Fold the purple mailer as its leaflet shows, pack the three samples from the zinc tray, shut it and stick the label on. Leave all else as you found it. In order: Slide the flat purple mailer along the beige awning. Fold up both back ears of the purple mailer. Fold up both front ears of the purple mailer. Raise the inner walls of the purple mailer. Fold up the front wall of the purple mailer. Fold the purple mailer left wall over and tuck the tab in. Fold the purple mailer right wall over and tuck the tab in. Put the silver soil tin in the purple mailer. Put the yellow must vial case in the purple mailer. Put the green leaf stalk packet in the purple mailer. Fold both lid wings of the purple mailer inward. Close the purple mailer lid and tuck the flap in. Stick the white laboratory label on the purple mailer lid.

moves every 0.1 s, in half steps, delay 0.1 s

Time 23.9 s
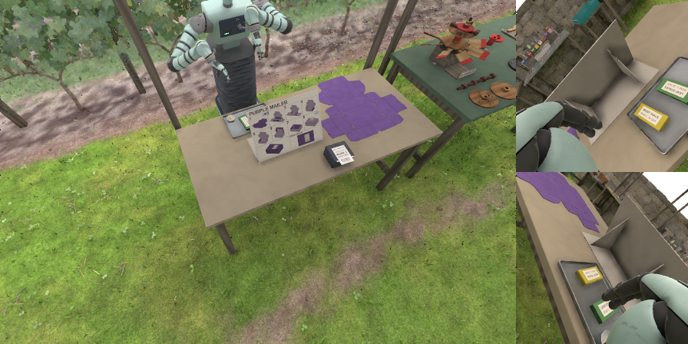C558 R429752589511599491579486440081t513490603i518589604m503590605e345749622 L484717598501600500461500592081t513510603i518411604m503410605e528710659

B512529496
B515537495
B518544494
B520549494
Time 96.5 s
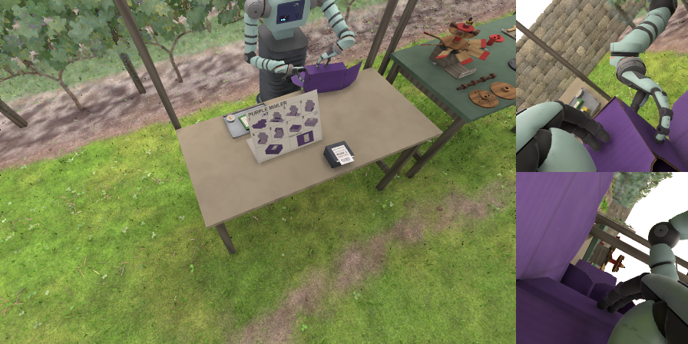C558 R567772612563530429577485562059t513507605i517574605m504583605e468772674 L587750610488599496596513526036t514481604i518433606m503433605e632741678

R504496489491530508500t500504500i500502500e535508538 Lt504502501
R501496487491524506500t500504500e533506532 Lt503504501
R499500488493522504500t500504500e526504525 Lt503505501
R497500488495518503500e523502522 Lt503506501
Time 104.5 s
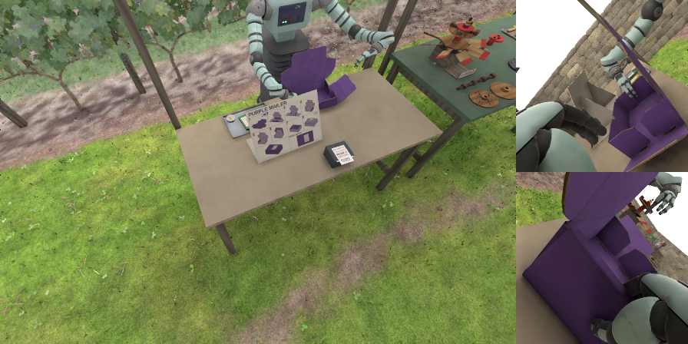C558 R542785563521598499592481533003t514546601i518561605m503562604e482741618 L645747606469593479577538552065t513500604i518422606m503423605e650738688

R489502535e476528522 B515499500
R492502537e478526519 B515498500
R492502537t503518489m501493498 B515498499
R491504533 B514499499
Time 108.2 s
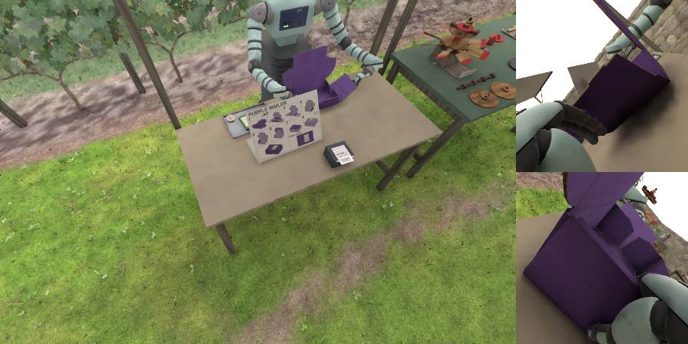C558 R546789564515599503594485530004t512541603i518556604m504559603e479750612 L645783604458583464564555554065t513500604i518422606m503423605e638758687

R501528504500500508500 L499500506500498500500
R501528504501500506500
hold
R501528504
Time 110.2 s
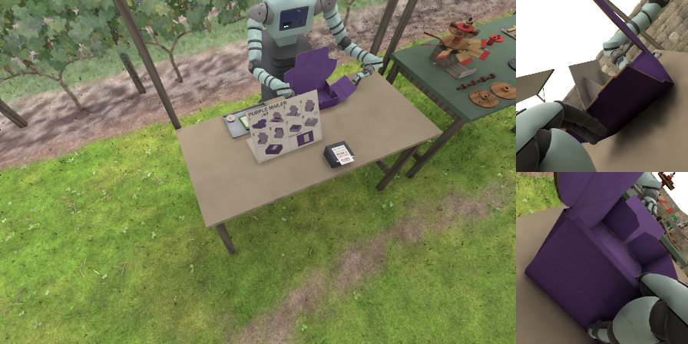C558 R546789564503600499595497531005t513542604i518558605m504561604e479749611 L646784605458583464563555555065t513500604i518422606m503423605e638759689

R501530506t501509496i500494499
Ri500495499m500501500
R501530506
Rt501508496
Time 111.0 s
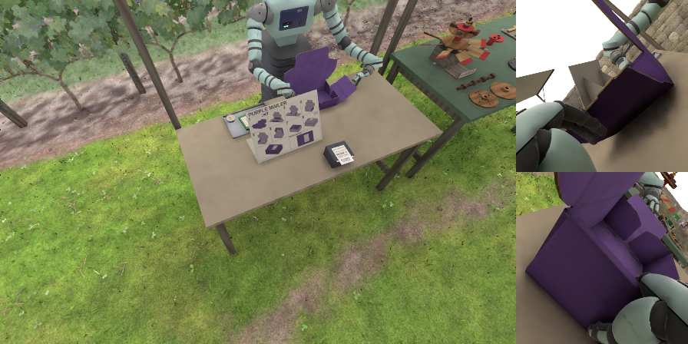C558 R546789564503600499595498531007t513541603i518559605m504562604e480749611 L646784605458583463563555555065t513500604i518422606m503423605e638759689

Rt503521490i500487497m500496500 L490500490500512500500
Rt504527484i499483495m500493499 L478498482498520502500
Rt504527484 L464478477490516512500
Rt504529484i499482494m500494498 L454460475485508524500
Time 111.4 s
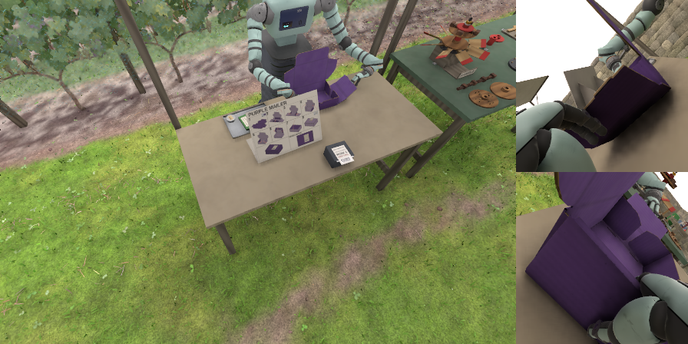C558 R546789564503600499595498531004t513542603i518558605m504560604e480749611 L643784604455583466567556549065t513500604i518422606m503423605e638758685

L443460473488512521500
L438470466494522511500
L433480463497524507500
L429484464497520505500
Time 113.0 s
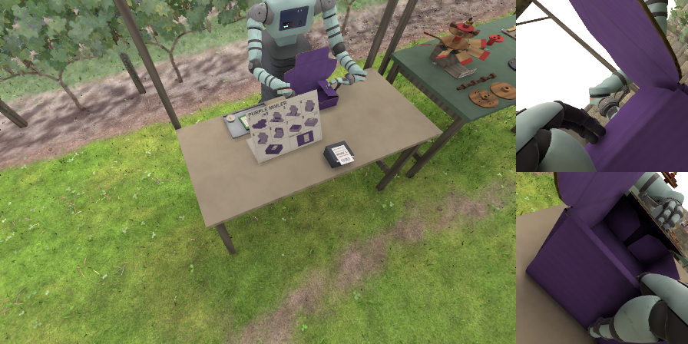C558 R546789564502600498595498531004t512543604i518558605m504560604e480749611 L602775585434571475566570525067t513501604i517422605m503421605e624758667

L494508493509500476500t500490501i500505501
L494510493513500466500t500490501m500503500
L492512493515500464500m500503500
L493514495515500464500i499503500m500502500
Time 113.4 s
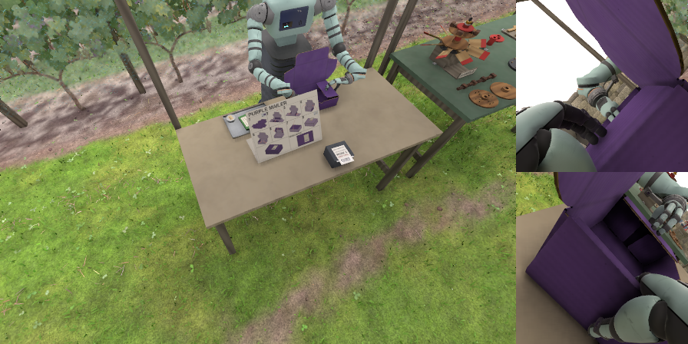C558 R546789564502600498595498531004t512543604i518558605m504560604e480749611 L601776585447582479577557529061t514498605i518425606m503423605e625758666

L495514495513500465500t499494500
L497514497512500469500
L500516498511500473500i500502500
L502516500509500476500t498496500i500503500
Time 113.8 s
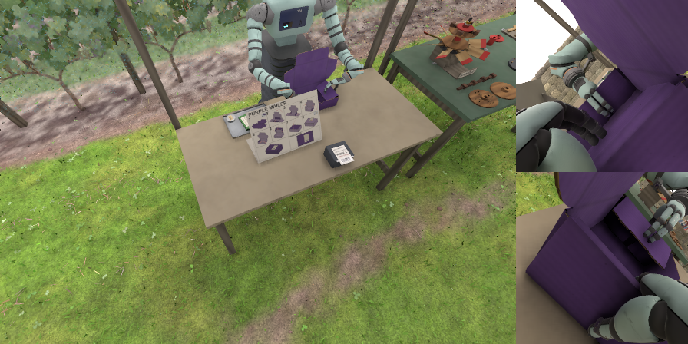C558 R546789564502600498595498531004t512543604i518558605m504560604e480749610 L601778584469594488588533533057t514495605i517427605m503424605e627755665

L504516499508498480500
L504514499506498482500t499498500m500501500
L506512501505500487500t500495500i500506500m500504500
L506508501
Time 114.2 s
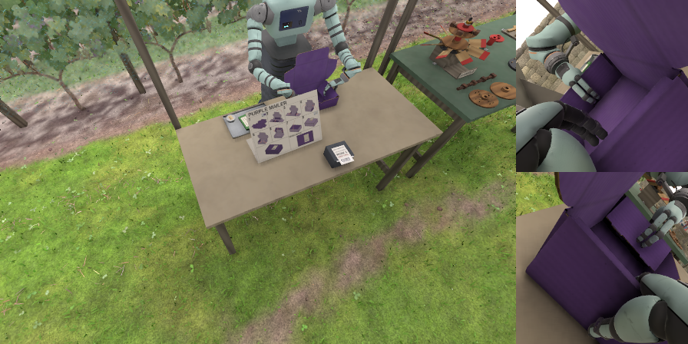C558 R546789564502600498595498531004t512543604i518558605m504560604e480749611 L601781584484598493592518536053t512492605i517428605m503425605e628754664

L506506501502500498500t501494500m500504500
L509506502t501494500i500504500m500504500
L509506502i500505500
L506506501t500495499m500503499
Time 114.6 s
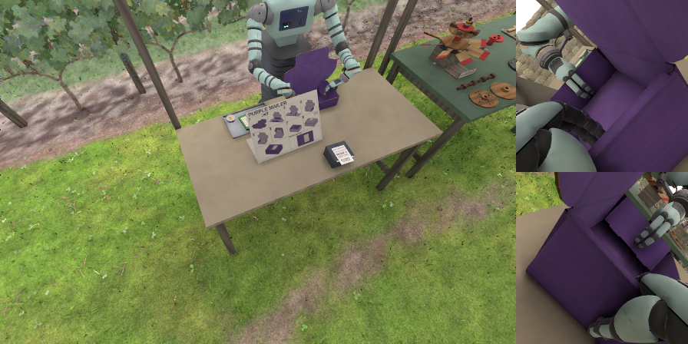C558 R546789564502600498595498531004t512543604i518558605m504560604e480749611 L603783585487599495592514536045t513488605i517432605m503429605e628754664

L506504501t500495499i500506499m500503499
L507502503i500507499m500504499
L509500502m500503500
L508500500t500497500i500507500
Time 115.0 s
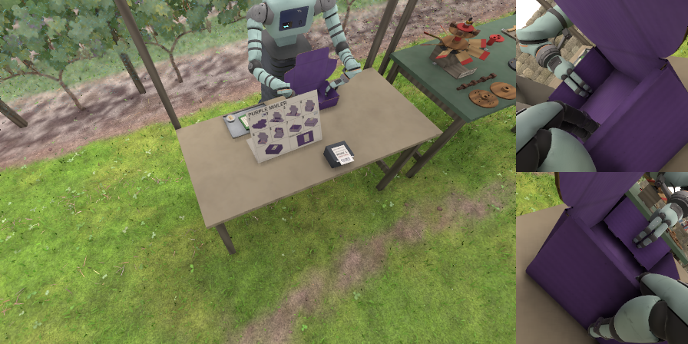C558 R546789564502600498595498531004t512543604i518558605m504560604e480749611 L604784585487599495592514536038t513484604i517434605m504433605e628754664

L508500500t500496500i500506500m500503500e494502499
L508500500
L506500501t500496500i500506499m500503500
L504500501t500497499i500507499m500503500
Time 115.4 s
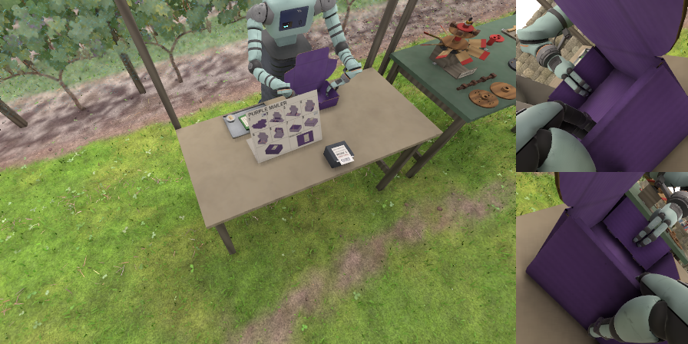C558 R546789564502600498595498531004t512543604i518558605m504560604e480749611 L605784586487599495592514536032t513480604i518436605m504435605e628754664

Lt500496499i500507499m500504500
R502498500500500500500 L502500500t500495499i500508499m500504500
Lt501494499i500508499m500504500
Lt501493499i500508499
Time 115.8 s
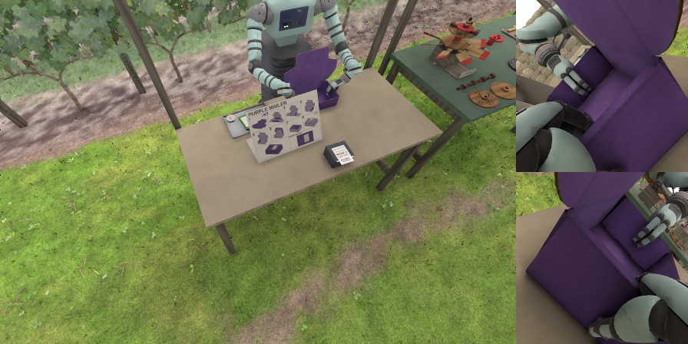C558 R546789563503600499595498531004t512543604i518559605m504560604e479749610 L605784586487599495592514536026t513477603i518440605m504439605e628755665

Lt501491498i500508498m500504499
Lt501489497i500508498m500504499
Lt501488497i500508498m500504499
Lt501487496i499508498m500503499
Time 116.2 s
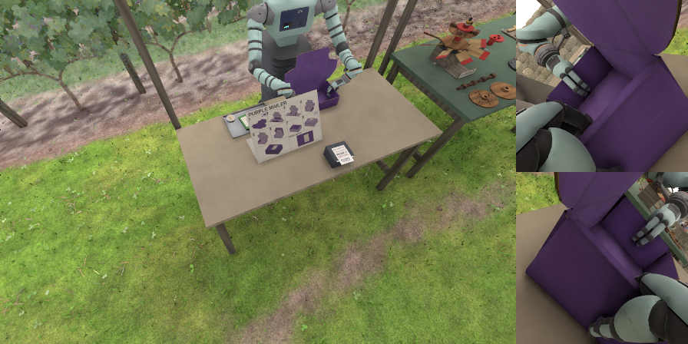C558 R547789563502600499595498531004t512543604i518559605m504560604e479749610 L606784586487599495592514536020t513475603i518444605m504443604e628755665

Lt501486496i499508498m500503499
Lt501485495m500503499
R500510508498500502500 L497496503t501485495i500507498m500503500
R499524513499502506500 L495494505t502484495i500508498m500503500
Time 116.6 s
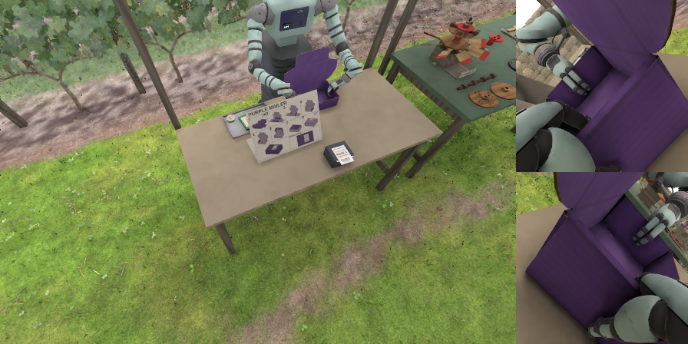C558 R547789563502600499595498531004t512543604i518558605m504560604e479749611 L606784586487599495592514536013t513472603i517448604m504446603e628755665

R499528513 Lt502483494
L494498501t502481493i500509497m500503499
R498528511 Lt502479492i500510497m500504499
Lt503478491i500510497m500504499
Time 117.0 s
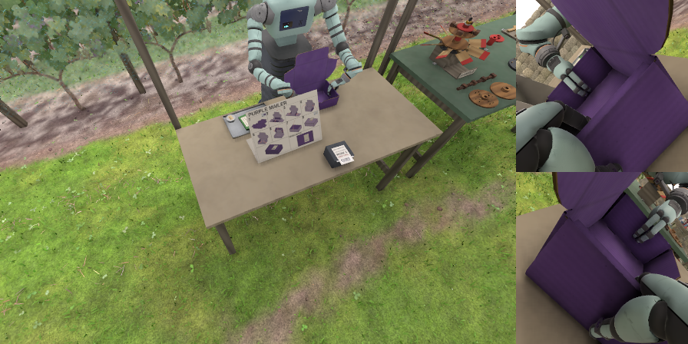C558 R546789564502600499596499529004t511543603i517558605m504560604e479749611 L606784587487599495592514536011t513472603i517450604m504449603e628755665

Lt503477490
Lt503476489i499509496
Lm500502499
Lt503476488
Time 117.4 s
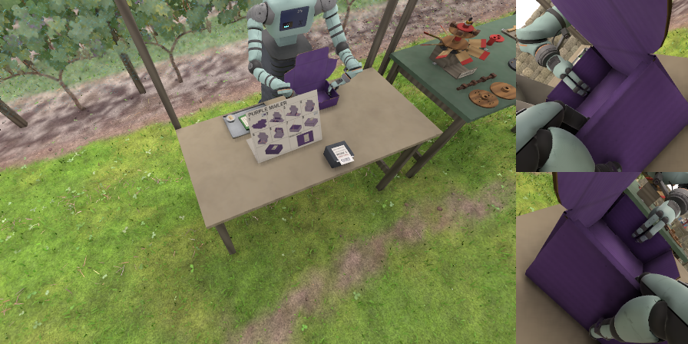C558 R547789564502600499596499529004t511543604i517558605m504560604e479749611 L606784587487599495592514536005t513470603i518453604m504452603e628755665

Lt503475488i500509496m500502499
Lt504474487m500503499
Li500510496
Lt504473487
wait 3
L496502501498502509500t503477489i498508496
L500510502495500513500t502482492i499505498m500501499
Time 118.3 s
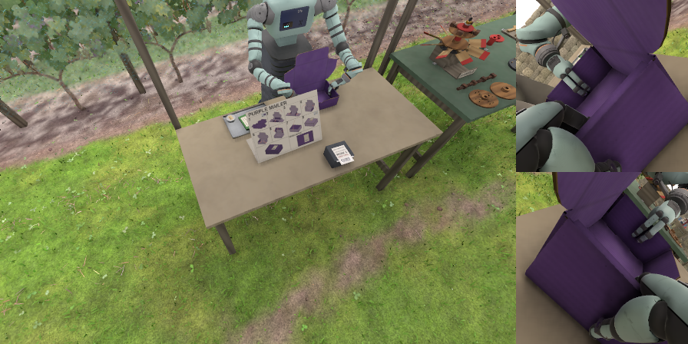C558 R547789564502600499596499529004t511543604i517558605m504560604e479749611 L606784587487599495592514536005t513469603i519453604m503452603e629755665

L498518502496500511500t502485495i499503499m501500500
L496524501t502489496i500503499
L496530499t502491497i500503499m500501500
L494528499t502493497i500503499
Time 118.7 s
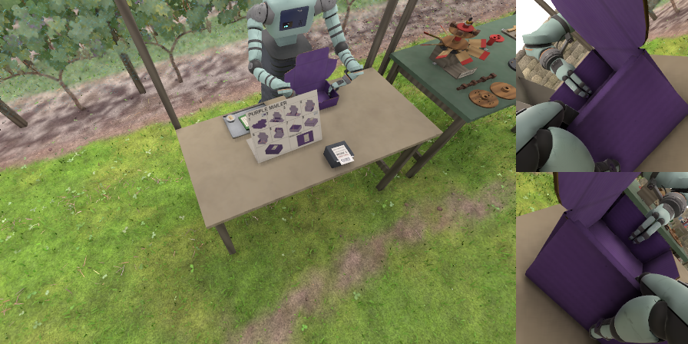C558 R547789564501600499596499529004t511543604i517558605m504560604e479749611 L606787587480598492591521535005t513468602i518451604m504450603e628756667

R498528509 L492524500t501494498i500502499
L491522498m500501499
L491524498t501494499i500503499m500498501
L491526498
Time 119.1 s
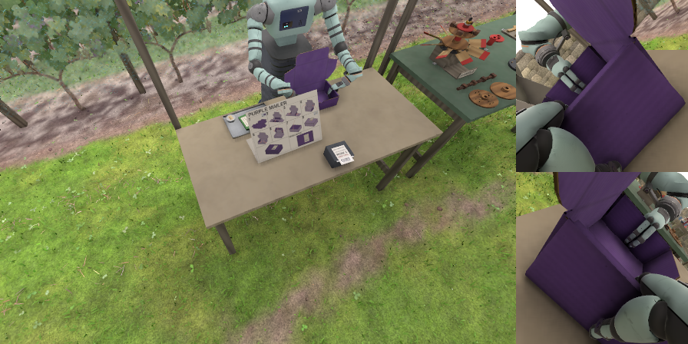C558 R547789564501600499596499529004t511543603i517558605m504560604e479749611 L606790587480598492591521535007t513470603i518452604m504451603e627757667

L491526498m500498501
hold
hold
R501520506500490502500t503515493i500490497m500497499 L498516502502498498500t500496499i500501500
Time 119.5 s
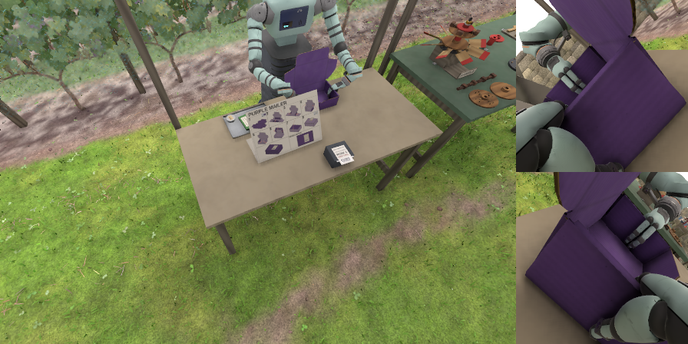C558 R547789564501600499596499529004t510543603i517558605m504560604e480749610 L606790587480598492591522535009t513472604i518453603m504449604e626756666

R503512505502484500500t500501500i500499500m500499500 L502506508t500499500i500499500
R501504506502488498500t500499500i500501500m500501500 L501498506t500501500m500499500
R499496506501494496500t500499500i500502500m500503500 L501492506t500502500i500499500m500498500
R499488506502498491500t500499499i500503500m500504500 L501484506t500503500i500498500m500497500
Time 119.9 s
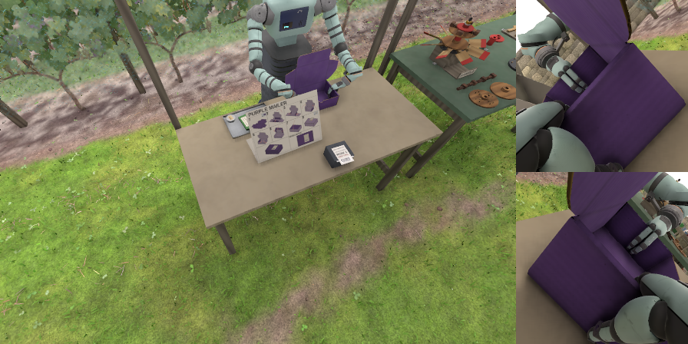C558 R547789564504600502593496536008t510540604i517559605m504560604e481748609 L606789587480598493591521536010t513472604i518451604m504448604e627757668

R501480506504500489500t500499499i500503500m500504500 L501478504t500504500i500498500m500496500
R501468504502500489500t500485500i500509500m500509501 L501468504t500510501i500490501m500491501
R501456504502500491500t502479500i500514500m500514501 L500454502t500512501i500487501m500489501
R502432502504500489500t502476500i500511500m500511501 L504430499i500488501e515480486
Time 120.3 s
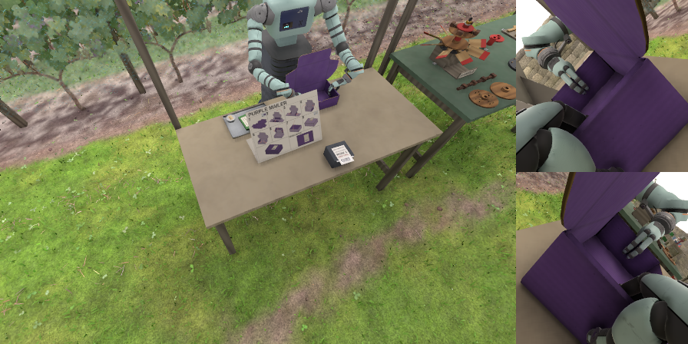C558 R548784564511599504592488536020t510534604i517565605m504567605e479748610 L607784588481598492591521536022t513478604i518445605m503442605e629756668

R503414495505500487500i500505500m500506500 L511412502502496500500t500507500i500492500m500494500
R497412488504500491500t501491500i501499500m500499500 L523416511503482497500
R492422483503500495500i501497500m500497500 L540432522507464496500m500499500
R490440484i500496500m500496500 L556442533509446494500
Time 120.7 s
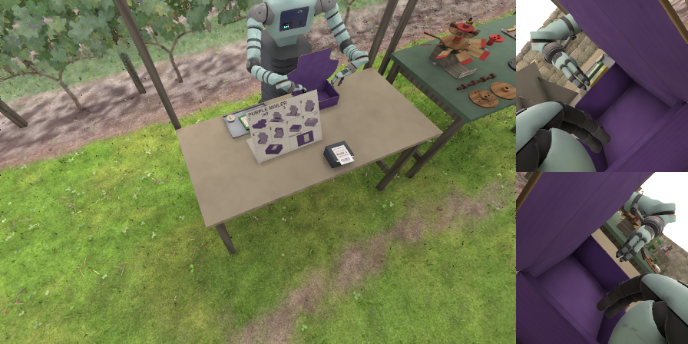C558 R548766562518598507591481536047t512514604i518573605m504575605e477743606 L611766589483598492587518545039t513486604i518435605m503434605e635752668

R491460488i500495500m500496500 L566446539510436492500e544492552
R494478493i500495500m500495500 L568446541510434492500e543486550
Rm500495500 L568446541512434491500e549474545
Rm500495500 L563452536512438491500e544468535
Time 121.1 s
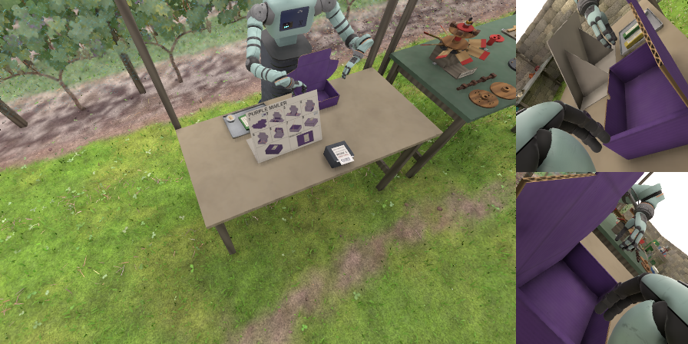C558 R547759560519598507591480536043t513513604i518567605m504570605e476737602 L625755597493600494557509582040t513487604i518435605m503434605e646749679

L554460531509446492500
L540470524507460494500
L528478516505474497500
L514486509503486497500
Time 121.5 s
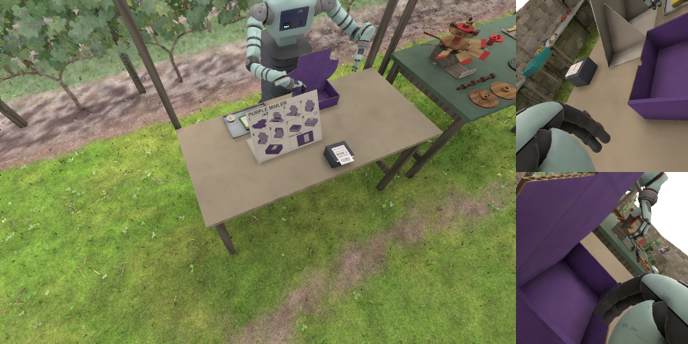C558 R547759560519598507591480536040t513513604i518566605m504566605e476737602 L636747604499600499525501597040t513487604i518435605m503435605e655742687

L503494503
R498498502
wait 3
L497496503
R495496507 L495496505
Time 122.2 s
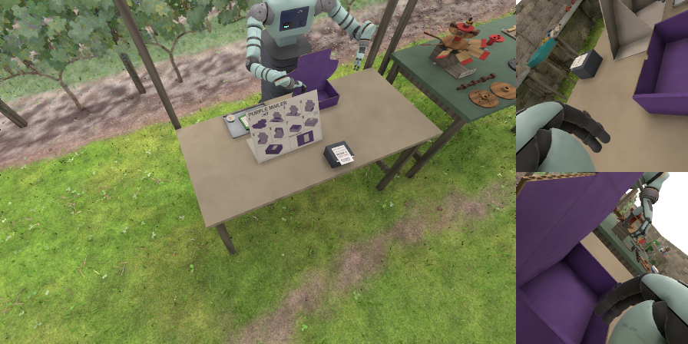C558 R547759560519598507591480536040t513513604i518566605m504566605e476737602 L638746604500600500521500598040t513487604i518435605m503435605e656740688

hold
hold
hold
R469500500500506500500t500498500i500502500m500502500
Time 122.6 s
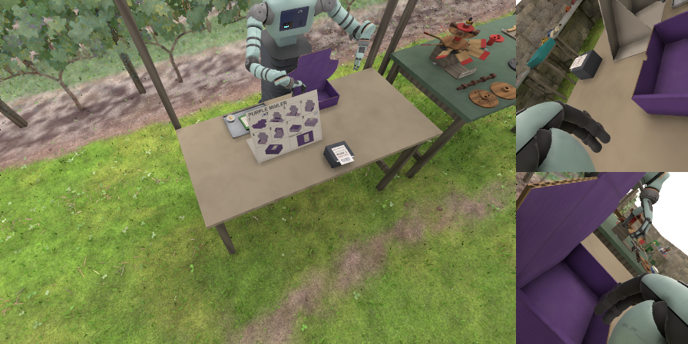C558 R546759560519598507591480536040t513513604i518566605m504566605e475738602 L637746605500600500521500598040t513487604i518435605m503435605e656740688

R436500499500516502500t500492500i500507500m500508500
R402502499501524506500t500487500i500513500m500513500e426518528 L497496503
R375504498501530506500t500486500i500514500m500514500e410516540
R365504498501534506500e404508547
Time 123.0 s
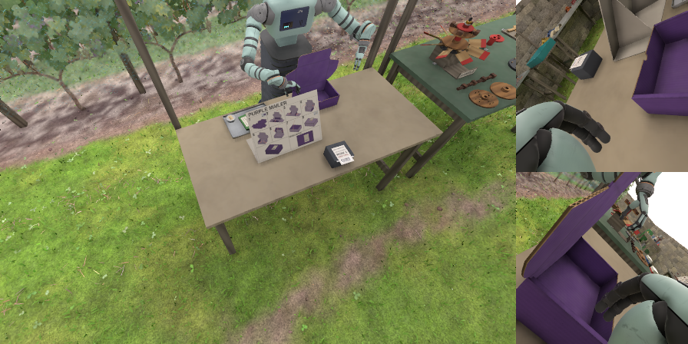C558 R534760560517598505595482525052t513507604i518572605m504572605e465740606 L637746605500600500521500598040t513487604i518435605m503435605e656740688

R363504499502536508500e409498550
R365506498502534508500e415494551
R366506496502534508500t500499500e425490551
R366506496502534508500e433488549
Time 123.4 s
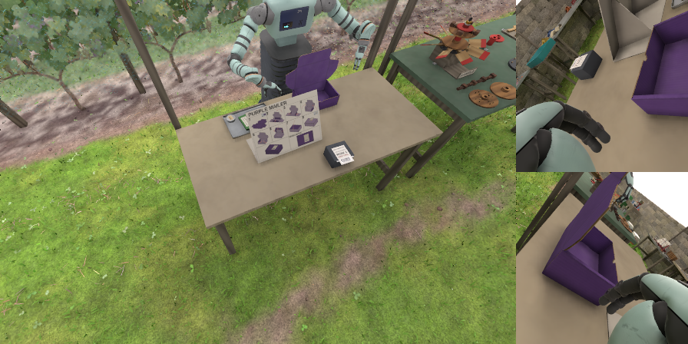C558 R504761558514599502599486499072t513497604i518582605m504581605e443741617 L637746605500600500521500598040t513487604i518435605m503435605e656740688

R365504498502534510500e441484549
R365504498502534510500
R366504496500534508500
R364506496500536508500
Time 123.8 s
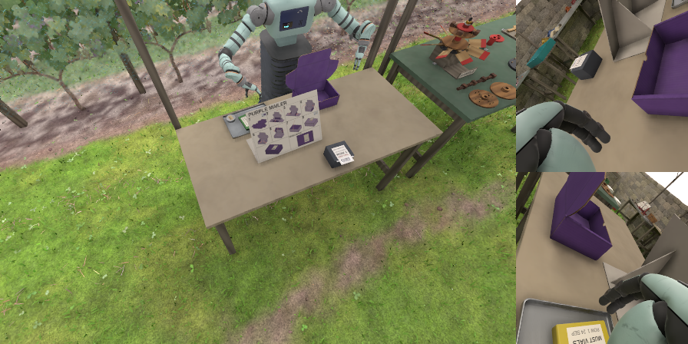C558 R474763557508600500596492473072t512497604i518582605m504582605e429737629 L637746605500600500521500598040t513487604i518435605m503434605e656740688

R368506496502536508500
R381504497502532508500e480488521
R397504498502526508500
R422502498501520506500
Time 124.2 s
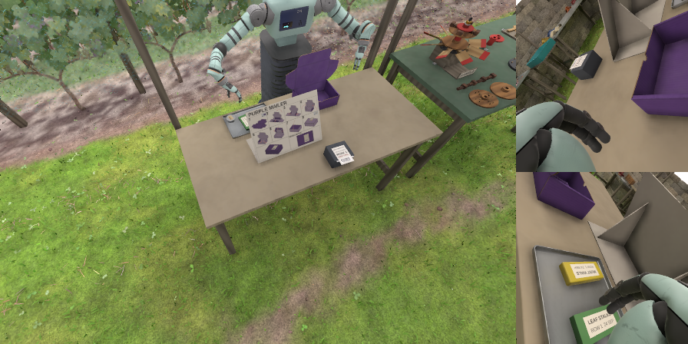C558 R445764556503600499586497450072t512497604i518582605m504582605e422734636 L637746605500600500521500598040t513487604i518435605m503435605e656740688

R447500499499514504500
R474500502499508504500
hold
hold
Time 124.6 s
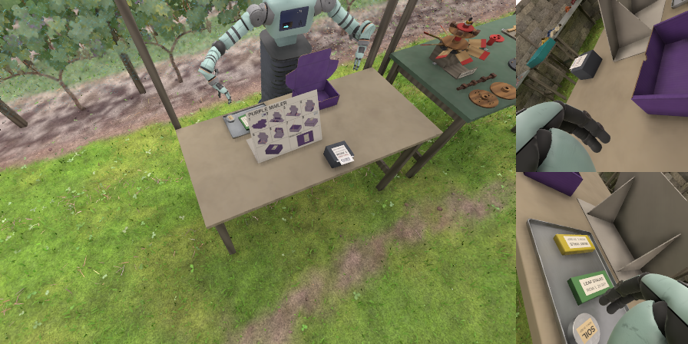C558 R432765555500600499580500440072t512497604i518582605m504582605e420732638 L637746605500600500521500598040t513487604i518435605m503435605e656740688

hold
R500496502
R502498500
R506508489
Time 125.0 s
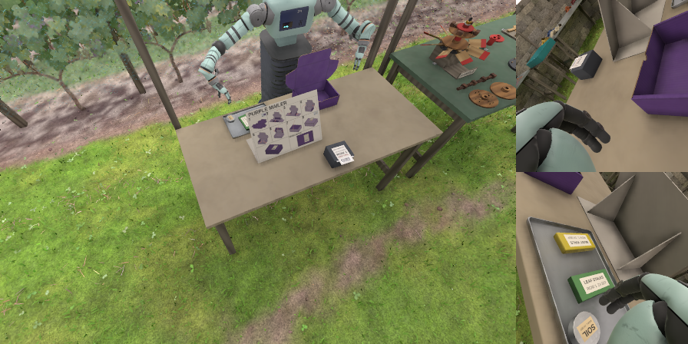C558 R432765555499600499580500440072t512497604i518582605m504582605e420732638 L637746605500600500521500598040t513487604i518435605m503435605e656740688

R511522477
R520536461
R524546448
R524554448500500500500
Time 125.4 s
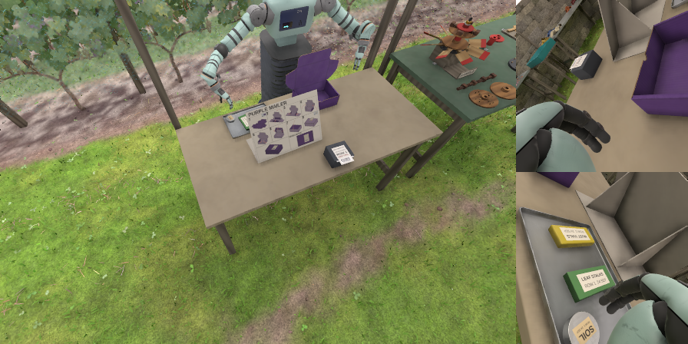C558 R435772548500600500580500440072t513497604i518582605m504582605e424734633 L637746605500600500521500598040t513487604i518435605m503435605e656740688

R521558457
R513556475
R507550492
R502536502
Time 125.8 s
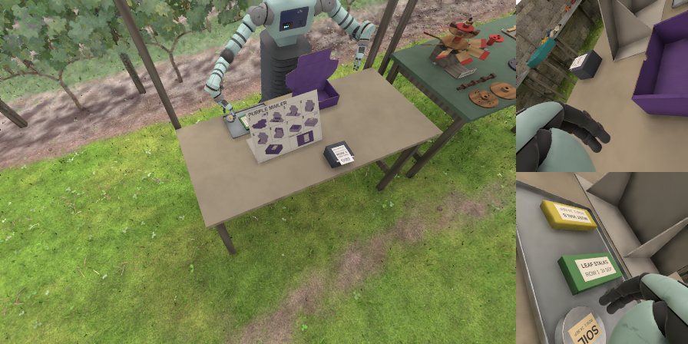C558 R439785540500600500580500440072t513497604i518582605m504582605e434737622 L637746605500600500521500598040t513487604i518435605m503435605e656740688

R500522502
R500508502
R500502502
Rt499503501
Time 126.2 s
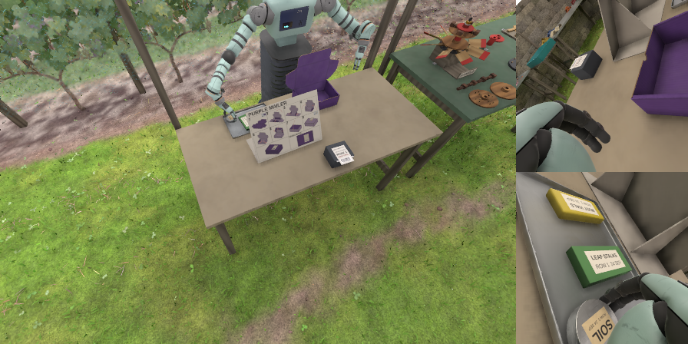C558 R439790540500600500580500440074t513495604i518582605m504582605e436738621 L637746605500600500521500598040t513487604i518435605m503435605e656740688

hold
Rt499503501
Rt499503500
Rt499503500
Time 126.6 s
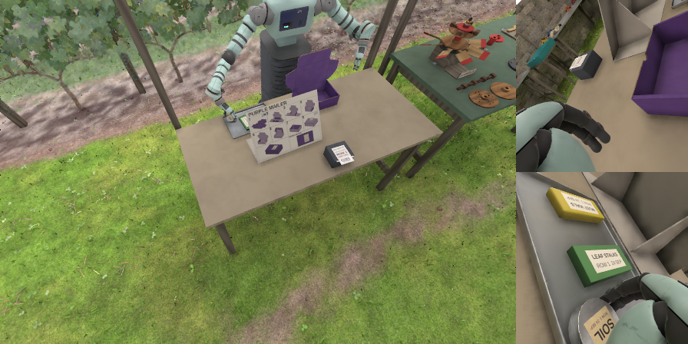C558 R439790540500600500580500440073t513496605i518582605m504582605e436738621 L637746605500600500521500598040t513487604i518435605m503435605e656740688

R502494502t499503500
hold
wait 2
Rt500501500i500494500m500495500
Rt501500500
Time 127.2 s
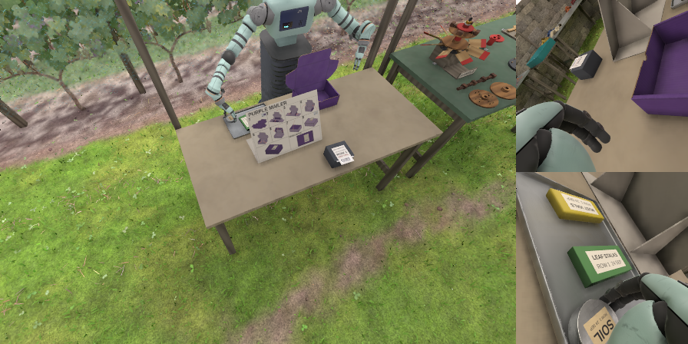C558 R439790540500600500580500440071t512498604i518582605m504582605e436738621 L637746605500600500521500598040t513487604i518435605m503435605e656740688

Ri500494500m500495500
Ri500494500m500495500
Ri500494500m500495500
Ri500494500m500495500
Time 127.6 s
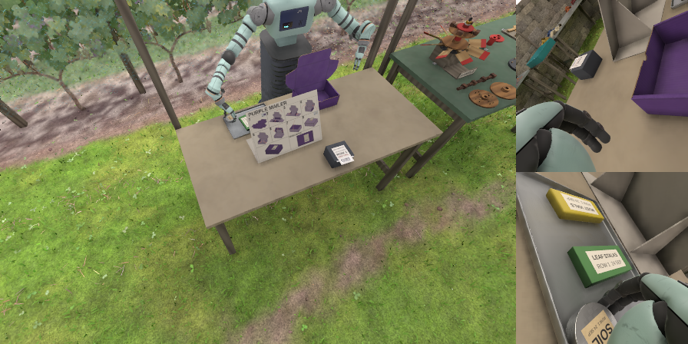C558 R439790540500600500580500440064t513498604i518574605m504575605e436738621 L637746605500600500521500598040t513487604i518435605m503435605e656740688

Ri500494500m500495500
Ri500499500m500495500
Rm500495500
Rt500505501i500498500m500499500
